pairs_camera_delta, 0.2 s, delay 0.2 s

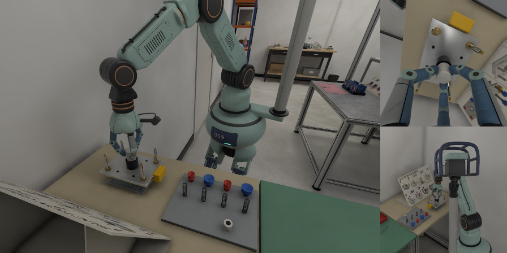R -194 83 593, -3 88 48, -46 41 -79, 22, tips 0 -19 146, 17 10 146, -16 9 146. Base. Camera 469, 2 -88 -48

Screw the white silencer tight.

position x=+0 y=+0 z=-1 rotation rx=-1.3 ry=+39.1 rz=+21.1 grip=-1 thumb thumb_x=+0 thumb_y=+30 thumb_z=-19 index index_x=-35 index_y=-22 index_z=-30 middle middle_x=+37 middle_y=-21 middle_z=-31 | base forward=+0 left=+0 turn_left=+0.0
